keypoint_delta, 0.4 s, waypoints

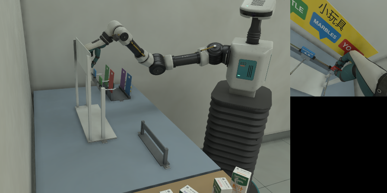R -260 344 1243, -16 99 -3, -93 -16 -34, 1, tips 15 38 124, 24 53 126, 7 54 125, -10 43 56, -22 42 51. Base. Camera 606, 2 37 93, 100 -6 0

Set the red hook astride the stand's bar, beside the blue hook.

R499501500517502506484497494t500492500i501510500m500511500r500498503l501498502 B500500500
